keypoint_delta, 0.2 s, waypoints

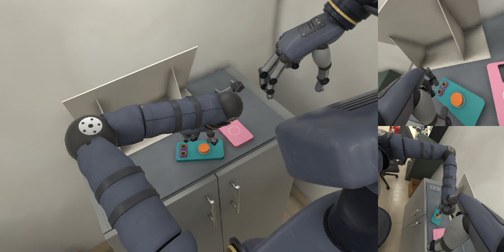R 160 371 431, 1 100 0, -100 1 1, 77, tips 15 1 124, 24 93 125, 6 93 126, -10 40 66, -22 39 59. L -46 656 566, 0 100 3, 86 1 -51, 32, tips 16 -14 109, 15 -79 110, 6 -43 72, -10 -39 62, -22 -40 56. Base. Camera 739, -9 72 69, 99 12 0

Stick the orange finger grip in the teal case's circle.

R500500500495500499504500499t500500500i500500500m500499500r500500500l500500500 L487475484506499497495499504t499506508i500494508m500500501r500500502l500500502 B500500500
